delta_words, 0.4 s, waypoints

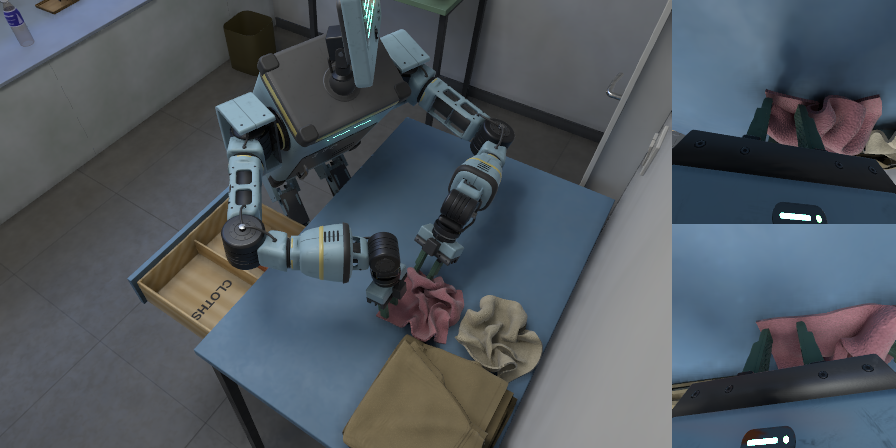R 103 1143 666, 11 99 -8, 56 0 83, 34. L 196 1141 762, -37 86 -34, 67 -1 -74, 32. Base. Camera 1962, -2 77 63, 100 3 0

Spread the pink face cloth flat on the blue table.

R right 0 tipaway 0 close 3 L down 1 tipaway 0 B500500500
